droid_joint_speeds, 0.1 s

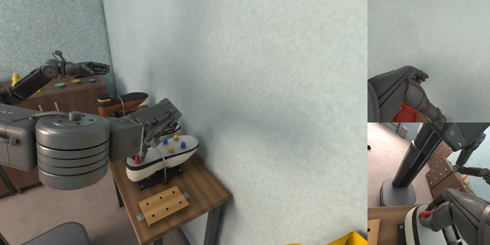R joints 89 58 -106 92 127 -80 -104, 435 -255 137, 0 1 -100, -63 78 0, 5, tips 13 26 104, 13 51 105, 5 36 62, -8 34 55, -18 33 49. L joints -4 38 5 135 38 -38 96, 497 202 301, 51 -85 -9, -86 -52 2, 81, tips 13 10 103, 18 -89 104, 3 -89 105, -11 -90 102, -24 -88 86. Torso joints 749. Base. Camera 238 -736 592, 53 66 -53, 79 -61 3

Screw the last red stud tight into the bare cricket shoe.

[-0.02, 0.61, 0.03, 0.55, -0.03, 1.09, 1.40, 1.00, -0.003, 0.014, -0.008, 0.001, -0.010, -0.003, 0.000, 0.000, 0.000, 0.000, 0.000, 0.000, 0.000, 0.000, 0.000, -0.01, -0.01, 0.00, 0.02, -0.01, -0.01, 0.00, 0.00, 0.000, 0.000, 0.000, 0.000, 0.000, 0.000, 0.000, 0.000, 0.000, 0.000, 0.000, 0.000, 0.000, 0.000, 0.000, 0.001, 0.000, 0.000, 0.00]
